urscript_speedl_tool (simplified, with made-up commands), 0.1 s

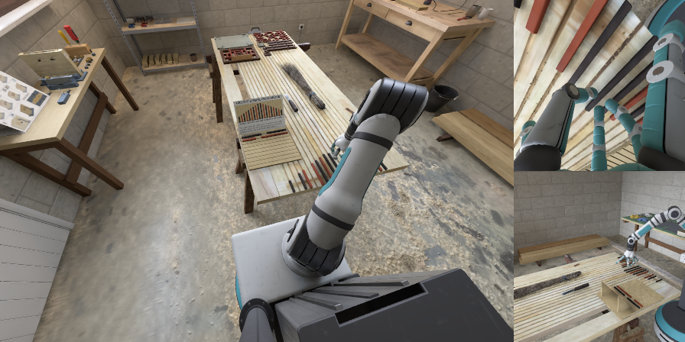R 449 736 594, 2 100 2, -100 2 1, 20, tips 0 -18 146, 110 -36 132, 10 14 147, -11 14 146, -112 -37 130. Base. Head -15 56. Camera 1538, 0 83 56, 100 0 0

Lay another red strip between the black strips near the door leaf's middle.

speedl(in_tool([-0.075, 0.168, -0.010, 0.02, 0.02, 0.69]), a=5)
rq_move(223)
set_thumb([0.000, 0.000, 0.000])
set_index([0.000, 0.000, 0.000])
set_middle([0.000, 0.000, 0.000])
set_ring([0.000, 0.000, 0.000])
set_little([0.000, 0.000, 0.000])
set_base([0.000, 0.000, 0.00])
set_head([0.00, 0.00])
